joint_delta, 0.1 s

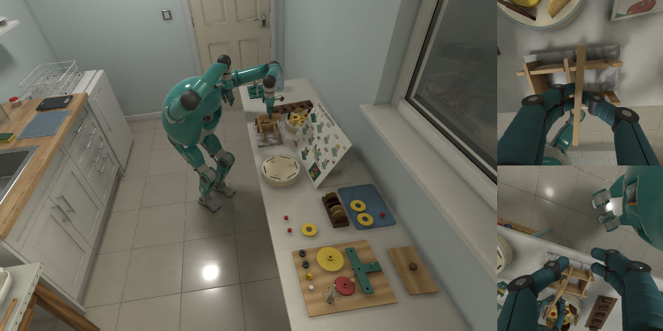R joints 153 50 -68 107 -49 101 122, 328 -12 282, -1 -1 -100, -92 40 1, 30, tips 0 -24 146, 12 23 147, -12 22 146. L joints 128 63 -70 98 -74 104 12, 506 142 155, -3 5 -100, 57 -82 -6, 1, tips 0 8 145, 12 -10 147, -12 -10 146. Torso joints 321. Base. Camera 1329 -1064 1110, -48 56 -68, 80 60 -7

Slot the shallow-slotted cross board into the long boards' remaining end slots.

R501500500500500500500499i500500500m500499500 L525422466421491482576499t500470480i500527486m500524487 B500500500
